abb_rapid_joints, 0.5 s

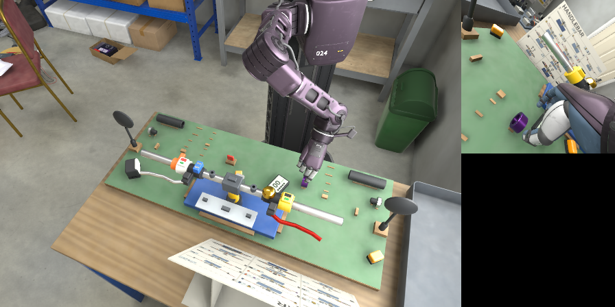R joints 110 24 -138 119 58 -75 130, 465 -142 936, -7 -12 -99, 87 -50 0, 31, tips 13 9 104, 13 69 105, 5 36 63, -8 34 55, -18 33 50. Torso joints 705. Base. Camera 936 -408 1725, -59 4 -80, 13 99 -5
MoveAbsJ [109.7,24.1,-138.2,118.9,58.1,-74.8,130.1], vmax, fine, tool0;
g_MoveTo 30.7;
Set_thumb [12.7,9.4,104.5];
Set_index [12.7,69.2,105.1];
Set_middle [4.9,36.2,62.5];
Set_ring [-8.0,33.7,55.4];
Set_little [-18.1,33.0,50.2];
Set_torso [704.7];
Set_base [0.0,0.0,0.0];

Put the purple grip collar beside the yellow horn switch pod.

MoveAbsJ [105.4,23.1,-138.7,115.9,55.2,-74.2,131.3], vmax, fine, tool0;
g_MoveTo 30.9;
Set_thumb [12.7,9.3,104.5];
Set_index [12.7,69.4,105.1];
Set_middle [4.9,36.2,62.6];
Set_ring [-8.1,33.5,54.7];
Set_little [-18.1,33.1,50.2];
Set_base [-0.1,-0.1,0.0];
